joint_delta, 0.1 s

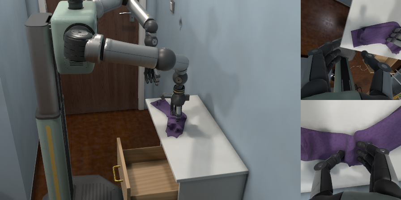R joints 81 6 -112 71 -66 -1 71, 541 -13 841, -1 1 -100, 7 100 1, 31, tips 0 -27 145, 23 23 146, 0 22 147, -23 22 146. L joints 101 54 -122 122 -55 -5 -97, 442 214 940, 7 -19 -98, 33 -92 21, 52, tips 0 36 145, 23 -34 147, 0 -34 147, -23 -34 147. Torso joints 818. Base. Camera 193 -1502 1805, 12 86 -50, 99 -12 3

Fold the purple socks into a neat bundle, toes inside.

R496492499491499501500491t500505500i500496500m500495500r500496500 L500500500499500501500501t500501500i500500500m500500500r500501500 B500500500
